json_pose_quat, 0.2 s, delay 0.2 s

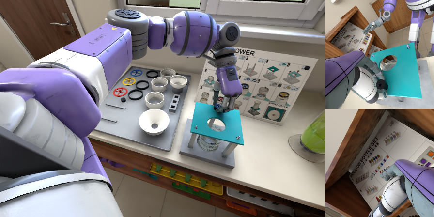R 264 -314 94, 98 21 0, 21 -98 0, 96, tips 15 -12 123, 21 106 124, 4 106 125, -13 107 122. L 519 184 165, 0 -1 -100, 44 90 -1, 19, tips 15 -29 124, 23 -63 125, 6 -63 125, -10 -42 56. Base. Head 50 46. Camera 149 62 499, 45 53 -72, 76 -65 0
{"right": {"position": [0.264, -0.314, 0.094], "rotation": [0.074, -0.704, -0.074, -0.703], "gripper": 0.096, "thumb": [0.015, -0.012, 0.123], "index": [0.021, 0.106, 0.124], "middle": [0.004, 0.106, 0.125], "ring": [-0.013, 0.107, 0.122]}, "left": {"position": [0.519, 0.184, 0.165], "rotation": [0.001, 0.227, 0.974, -0.004], "gripper": 0.019, "thumb": [0.015, -0.029, 0.124], "index": [0.023, -0.063, 0.125], "middle": [0.006, -0.063, 0.125], "ring": [-0.010, -0.042, 0.056]}, "base": [0.000, 0.000, 0.000], "head": [0.869, 0.809]}

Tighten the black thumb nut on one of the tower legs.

{"right": {"position": [0.264, -0.315, 0.094]}, "left": {"position": [0.519, 0.184, 0.166], "rotation": [-0.001, 0.587, 0.810, -0.002], "gripper": 0.004, "thumb": [0.015, -0.040, 0.121], "index": [0.023, -0.058, 0.123], "middle": [0.006, -0.059, 0.123]}}
